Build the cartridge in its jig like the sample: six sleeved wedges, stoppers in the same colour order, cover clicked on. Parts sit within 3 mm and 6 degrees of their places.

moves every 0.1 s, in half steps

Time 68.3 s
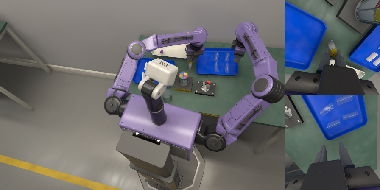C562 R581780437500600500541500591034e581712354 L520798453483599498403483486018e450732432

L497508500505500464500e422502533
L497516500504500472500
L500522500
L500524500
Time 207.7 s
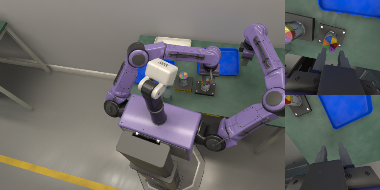C562 R586770424500600500541500591033e588712340 L539784409500600499598500483034e458706404

L494512499501404502500e504492479
L494512499501390502500e501494489
L494514499500386500500e501496494
L494516499500402500500e499498498
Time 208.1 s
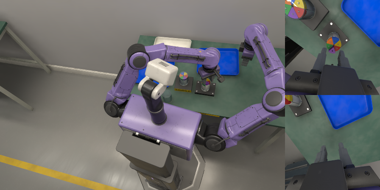C562 R586770424500600500541500591033e588712340 L538786409500600500591500541034e459705402

L496518498500424500500e500502503
L497520500500454500500e502504503
L499522498e504506505
L499518498500492500500e502504503
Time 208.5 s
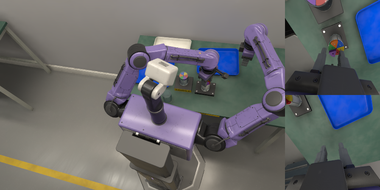C562 R586770424500600500541500591033e588712340 L537789409500600499572501570034e459705402

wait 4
L500500500500500500475
hold
hold
hold
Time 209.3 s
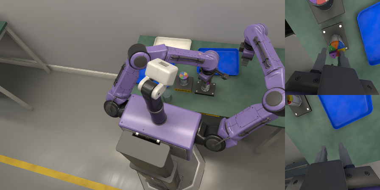C562 R586770424500600500541500591033e588712340 L537790408500600499571501570034e459705402

hold
hold
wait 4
L500498500503500498500
L500498500505500496500
